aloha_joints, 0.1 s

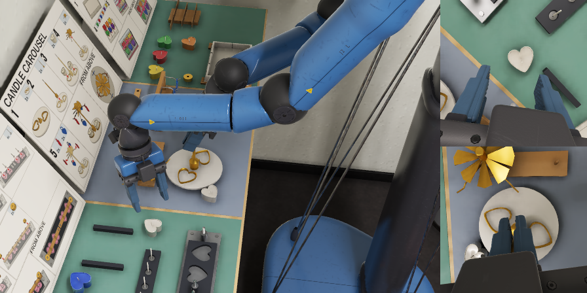R joints -45 9 81 -14 -71 37, 462 91 916, 40 7 -92, 17 -99 0, 7. L joints 1 23 60 -11 -95 125, 524 261 902, -20 18 -96, 81 58 -6, 56. Torso joints 845. Base. Camera 296 1131 1954, 6 -71 -70, -99 -12 3
[0.010, 0.404, 1.056, -0.183, -1.662, 2.179, 0.60, -0.782, 0.160, 1.415, -0.246, -1.238, 0.649, 0.07, 0.845, 0.000, 0.000, 0.000]

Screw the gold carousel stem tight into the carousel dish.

[0.010, 0.402, 1.058, -0.184, -1.662, 2.179, 0.60, -0.728, 0.068, 1.538, -0.182, -1.229, 0.460, 0.00, 0.845, 0.000, 0.000, 0.000]
